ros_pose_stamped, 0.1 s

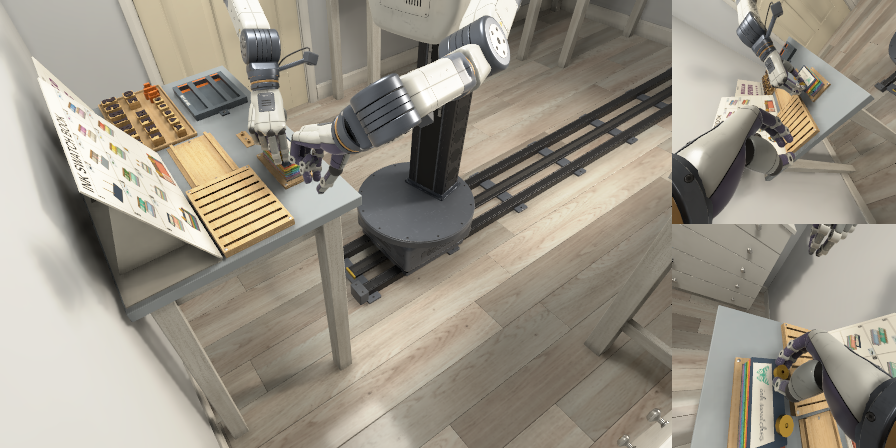R 616 52 870, 0 0 -100, 66 75 0, 17, tips 15 31 124, 24 62 125, 7 64 126, -10 41 57, -22 41 52. L 710 276 977, 27 -17 -95, 23 97 -11, 13, tips 15 -33 125, 24 -60 125, 7 -61 126, -10 -40 66, -21 -39 60. Base. Camera 1077 716 1467, -46 -51 -72, -69 72 -6
right_pose: {position: {x: 0.6160, y: 0.0519, z: 0.8704}, orientation: {x: 0.352, y: 0.936, z: -0.002, w: 0.000}}
right_gripper: {position: 0.0172}
right_thumb: {thumb_x: 0.0147, thumb_y: 0.0308, thumb_z: 0.1240}
right_index: {index_x: 0.0235, index_y: 0.0620, index_z: 0.1249}
right_middle: {middle_x: 0.0068, middle_y: 0.0638, middle_z: 0.1255}
right_ring: {ring_x: -0.0096, ring_y: 0.0410, ring_z: 0.0573}
right_little: {little_x: -0.0215, little_y: 0.0408, little_z: 0.0516}
left_pose: {position: {x: 0.7102, y: 0.2757, z: 0.9775}, orientation: {x: 0.108, y: 0.981, z: -0.070, w: 0.148}}
left_gripper: {position: 0.0132}
left_thumb: {thumb_x: 0.0147, thumb_y: -0.0327, thumb_z: 0.1247}
left_index: {index_x: 0.0241, index_y: -0.0605, index_z: 0.1251}
left_middle: {middle_x: 0.0065, middle_y: -0.0612, middle_z: 0.1256}
left_ring: {ring_x: -0.0097, ring_y: -0.0398, ring_z: 0.0662}
left_little: {little_x: -0.0212, little_y: -0.0387, little_z: 0.0599}
base: {forward: 0.0000, left: 0.0000, turn_left: 0.000}

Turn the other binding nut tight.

right_pose: {position: {x: 0.6157, y: 0.0528, z: 0.8705}, orientation: {x: 0.513, y: 0.858, z: -0.002, w: 0.000}}
right_gripper: {position: 0.0026}
right_thumb: {thumb_x: 0.0157, thumb_y: 0.0368, thumb_z: 0.1230}
right_index: {index_x: 0.0235, index_y: 0.0600, index_z: 0.1249}
right_middle: {middle_x: 0.0058, middle_y: 0.0588, middle_z: 0.1235}
right_ring: {ring_x: -0.0106, ring_y: 0.0430, ring_z: 0.0563}
right_little: {little_x: -0.0214, little_y: 0.0413, little_z: 0.0513}
left_pose: {position: {x: 0.7103, y: 0.2756, z: 0.9775}, orientation: {x: 0.108, y: 0.981, z: -0.070, w: 0.148}}
left_gripper: {position: 0.0136}
left_thumb: {thumb_x: 0.0147, thumb_y: -0.0325, thumb_z: 0.1247}
left_ring: {ring_x: -0.0097, ring_y: -0.0398, ring_z: 0.0663}
left_little: {little_x: -0.0210, little_y: -0.0387, little_z: 0.0599}
base: {forward: -0.0001, left: 0.0000, turn_left: 0.000}
